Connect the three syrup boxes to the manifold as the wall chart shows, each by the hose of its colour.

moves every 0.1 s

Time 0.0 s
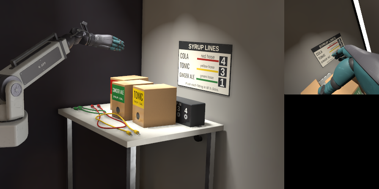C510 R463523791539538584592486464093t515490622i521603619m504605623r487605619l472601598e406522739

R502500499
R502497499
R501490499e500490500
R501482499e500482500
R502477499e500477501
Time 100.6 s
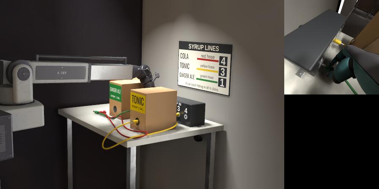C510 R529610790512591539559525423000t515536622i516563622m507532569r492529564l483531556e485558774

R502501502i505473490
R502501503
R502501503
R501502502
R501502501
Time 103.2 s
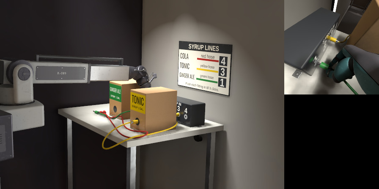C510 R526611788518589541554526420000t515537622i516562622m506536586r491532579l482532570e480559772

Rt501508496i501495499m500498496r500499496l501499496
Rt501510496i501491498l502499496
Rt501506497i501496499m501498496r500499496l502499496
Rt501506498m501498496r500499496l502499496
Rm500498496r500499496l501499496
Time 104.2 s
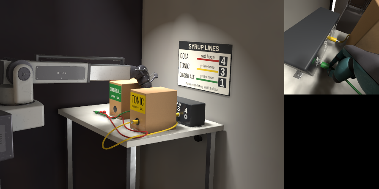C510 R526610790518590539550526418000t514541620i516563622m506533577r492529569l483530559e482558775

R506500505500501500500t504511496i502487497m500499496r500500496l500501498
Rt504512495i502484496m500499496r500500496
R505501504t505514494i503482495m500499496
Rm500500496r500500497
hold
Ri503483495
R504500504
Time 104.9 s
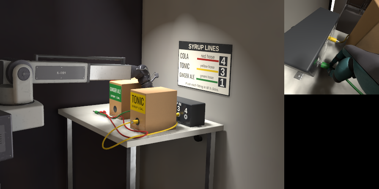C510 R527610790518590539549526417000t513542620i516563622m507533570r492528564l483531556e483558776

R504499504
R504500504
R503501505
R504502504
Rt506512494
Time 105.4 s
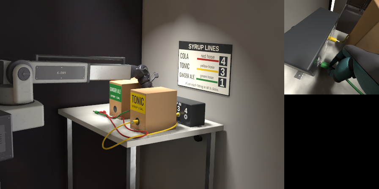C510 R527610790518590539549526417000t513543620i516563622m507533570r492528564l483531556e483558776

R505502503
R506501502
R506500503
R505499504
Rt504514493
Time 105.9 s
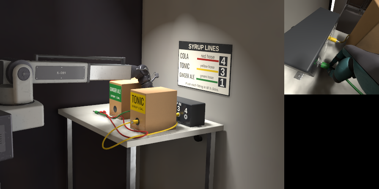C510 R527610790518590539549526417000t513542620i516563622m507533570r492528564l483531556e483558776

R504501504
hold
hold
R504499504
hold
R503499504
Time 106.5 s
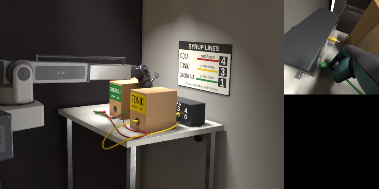C510 R527610790518590539549526417000t513543619i516563622m507533570r492528564l483531556e483558776

R502500504
R503501504
R503503504
R504503502
R504502501
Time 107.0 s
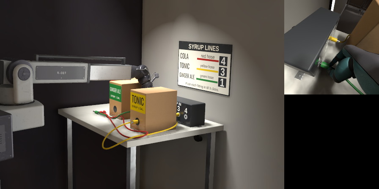C510 R527610791518590539549526417000t514543619i516563622m507533570r492528564l483531556e483558776

R504501500
R504500500
R504499501
R503498502t503510496i502486497
R502499503t502505499i501493499m500500502r500501499l501500503
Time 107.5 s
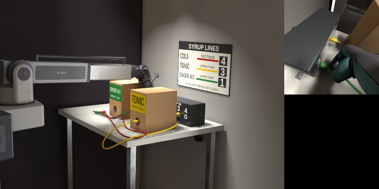C510 R527610790518590539549526417000t514543619i516563622m507533570r492528564l483531556e483558776

R502501503t502501500i501497499m500500504r500501502l501500505
Rm500501506r500501504l500500506
Rm500501506r499501504l500500506
Rm500501505
Rr500500501l500500503
R503501502m500500503
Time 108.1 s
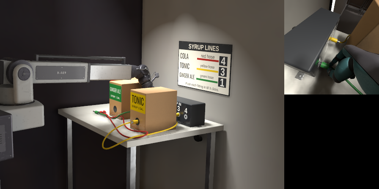C510 R527610791518590539549526417000t514542620i516563622m507534577r492530571l483531563e483558776

R505501503l501500502
R507501505
R507501505
R506501504
R503501502
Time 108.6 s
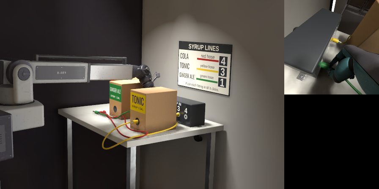C510 R529610791518590539549526417000t513541620i516563622m507534578r492530571l483531564e485558777

R501501499500498499500
R499502497
R497502496500498500500t502506499i501494499r499500500
R498501497t500508498
Rt499510497i501494498m500500499r500500498l501500500
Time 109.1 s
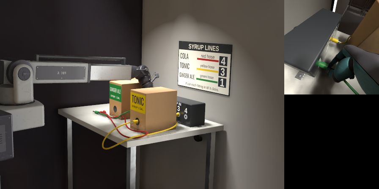C510 R528610790518590539552525418000t517541621i516561622m507534579r492530572l483531564e483558775

Rt500511497i501491498m500500498r500500496l501500499
Rt499508498i500494499
R500501499t499507498r500500498
Rt499502499i500498500m500500502r500500501l500501502
Rt498493500i499504501m500501503r500501503l500500502
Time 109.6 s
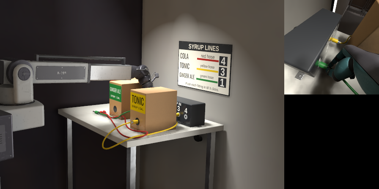C510 R528610790518590539552525418000t517540622i516560622m507534578r492530570l483531563e483558775

Rt498487500i499508501m500501503l499502507
Rt498487500i499508501m500502507r499501503
R500500500m500502507r499501503l500501506
Rr499501503
Rt500499500r500500502
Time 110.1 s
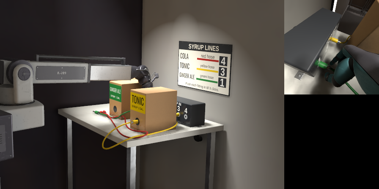C510 R528610790518590539552525418012t514526622i515569623m507537587r491532578l481532571e483558775

hold
R500500499l501501500
hold
R500498499
R500494498
R500489497
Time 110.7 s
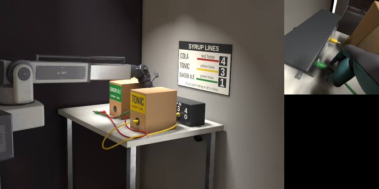C510 R527608789518590539552525418012t514526622i515569623m507537587r491532578l482532570e482557774

R499484496
R496477495
R494470494500500501500
R491466494500501501500
R490464494500501501500
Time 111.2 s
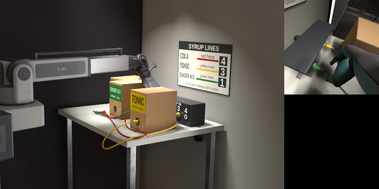C510 R523593787517590539551526418012t514526622i515569623m507537587r491532578l482532570e480545772

R490464492500501502500
R491464489
R493465485500500502500
R496466482500501502500
R499469477500501503500
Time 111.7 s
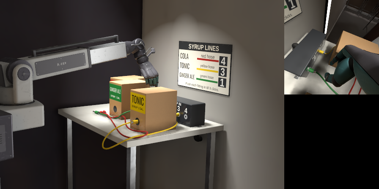C510 R519574779515591539549528417012t514526622i515569623m507537587r491532578l482532570e476528765

R500473473
R503478469501500503500
R506483466501501503500
R507488464501501503500
R508491463501500503500
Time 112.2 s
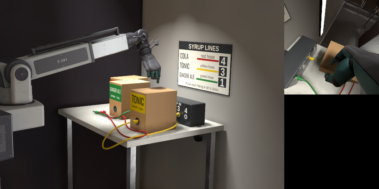C510 R520564762511591541546532417012t514526622i515569623m507537587r491532578l482532570e479517749

R510494462501500502500
R511496461501500502500
R511498462501500503500
R510499463501501503500
R510499464501501502500
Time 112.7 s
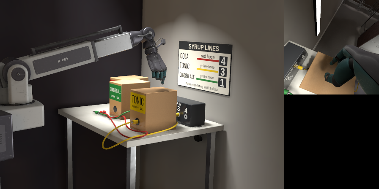C510 R526562739506590544544537418012t514526622i515569623m507537587r491532578l482532570e485514730

R509500469501500502500
R507501478500500502500
R504501487
R502500494
hold
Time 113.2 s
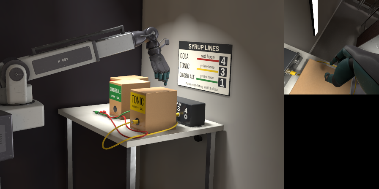C510 R528562730504590544544538418012t514526622i515569623m507537587r491532578l482532570e488514720

hold
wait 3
R501500502
hold
hold
R500501500
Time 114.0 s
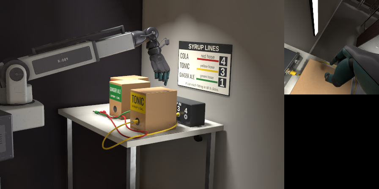C510 R528562730504590544544538418012t514526622i515569623m507537587r491532578l482532570e489514721

hold
Rt501500500
Rt515505501i500509500m499503506r500500502
Rt539524493i502538494m498525528r498509518l500501505
Rt549543479i504559479m497572533r493546539l492519526
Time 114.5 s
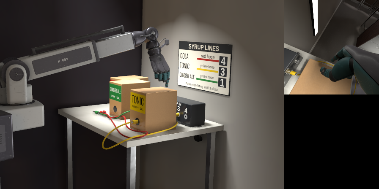C510 R528562730504590544544538418015t533533622i515583623m505543598r491533584l482533572e488514720

Rt535556463i510556471m498596509r493584528l480556530
Rt502557457i509533476m500583482r494591499l477576508
Rt489537471i507513487r497561480l485562488
Rt493515487i503501499m501511491r500520488l495527487
Rt498502498i501493507m501497502r500505495l499509492
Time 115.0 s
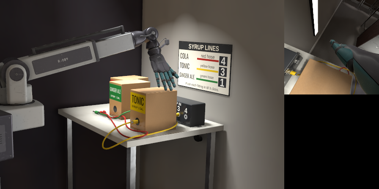C510 R528562730504590544544538418026t560602575i526639594m504646601r483634600l459612589e488514720

Rt502498501i499477515m500483512r501494504l500502498
Rt502496504i498466515m500466514r502479510l503491505
Rt503495505i498463508m500458510r503462511l506475511
Rm500466503r502463506l507471508
Rt502498501i499488499r501478501l505475502
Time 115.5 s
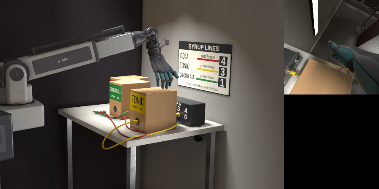C510 R528562730504590544544538418000t564596580i524594611m504597617r486594612l465587597e488514720

Rt501499500i499493498m500492499r500490499
Rr500496499l501493499
Rl501497500
R501505500i500499500
R500512500
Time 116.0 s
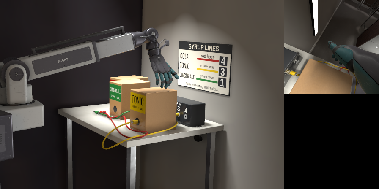C510 R528564730504590544544538418000t564596579i523589610m504593616r486587611l467577596e488515720

R500522501
R500529501
R500532500
R500531501
R498525505
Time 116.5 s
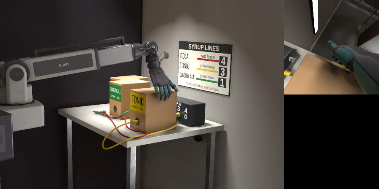C510 R528580731504590544544538418000t564596579i523588610m504593616r486587611l467577596e488528720

R496517509
R494509514
R493503517
R492502520
R491502522
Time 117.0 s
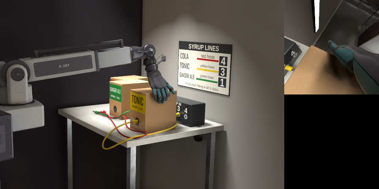C510 R525582736504590543545537418000t564596579i523588610m504593616r486592611l468588595e485531726

R491503524r501495500l498489501
R492503525r501493500l499487501
R492503524r501492500l500486501
R492503523r501492500l501485500
R492502522l502485500
